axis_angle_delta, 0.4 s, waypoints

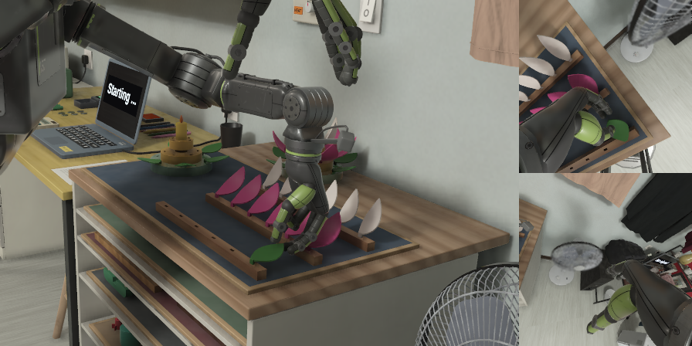R 422 -380 386, 0 -1 -100, 100 0 0, 96, tips 15 -12 123, 21 106 124, 4 106 125, -13 107 122, -28 104 102. L 473 -36 52, -56 -31 -77, -67 -37 64, 20, tips 15 -29 124, 23 -64 125, 7 -64 125, -10 -40 66, -21 -39 59. Base. Camera 334 -1085 493, 9 95 -29, 100 -8 4

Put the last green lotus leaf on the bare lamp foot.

right position: 0.0 0.0 0.0; rotation: 0.82 0.56 0.04 0.4
left position: -1.3 -0.7 -0.8; rotation: 0.49 0.37 -0.79 0.6; gripper: 2.1; thumb: 0.0 0.1 0.0; index: 0.0 0.0 0.0; middle: 0.0 0.0 0.0; ring: 0.0 0.0 -0.1; little: 0.0 0.0 -0.1
base: 0.0 0.0 0.0
